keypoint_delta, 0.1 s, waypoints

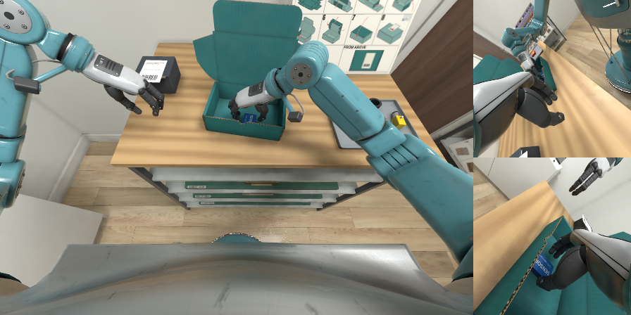R 37 395 353, 4 98 20, -98 0 18, 56, tips 15 11 124, 21 82 125, 4 82 125. L -233 321 309, 0 100 9, -100 0 1, 29, tips 15 -25 125, 21 -69 125, 4 -69 125. Base. Head 0 62. Camera 433, 0 88 47, 100 0 0

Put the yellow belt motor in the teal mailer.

R511452498496500500505500500t500500500i500499500m500501500 L500501500505499499496499499t501500500i500500500m500500501 B500499500 E499500
